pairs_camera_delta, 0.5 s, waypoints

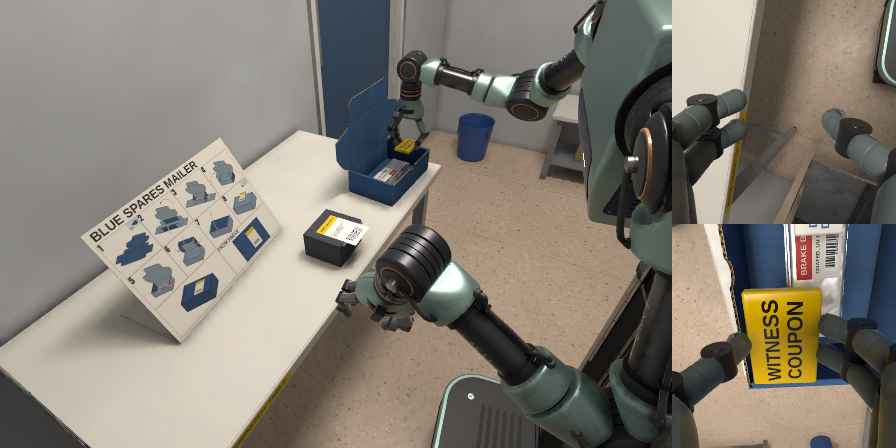R 221 -251 1249, 5 77 64, -81 -34 47, 45, tips 0 -32 145, 12 31 146, -12 30 146. L 56 156 690, -16 47 87, 89 45 -8, 52, tips 0 35 145, 12 -33 147, -12 -34 146. Base. Camera 750, -6 -76 -64

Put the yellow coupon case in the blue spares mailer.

R: position x=-25 y=+38 z=+60 rotation rx=+0.4 ry=-0.1 rz=-0.3 grip=-15 thumb thumb_x=+0 thumb_y=+12 thumb_z=-3 index index_x=+0 index_y=-10 index_z=-2 middle middle_x=+0 middle_y=-11 middle_z=-2 | L: position x=+0 y=+1 z=+0 rotation rx=+0.1 ry=+0.0 rz=+0.0 grip=+1 thumb thumb_x=+0 thumb_y=+0 thumb_z=+0 index index_x=+0 index_y=+0 index_z=+0 middle middle_x=+0 middle_y=-1 middle_z=+0
